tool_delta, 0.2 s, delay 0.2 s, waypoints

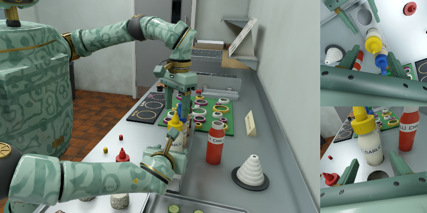R 45 404 605, 25 30 92, 97 1 -26, 72. L 56 290 659, -1 100 0, -59 0 81, 65. Base. Camera 1387, 1 39 92, 100 -2 0

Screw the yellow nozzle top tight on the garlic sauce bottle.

R502498531500499500500 L500500527500500500500 B500500500
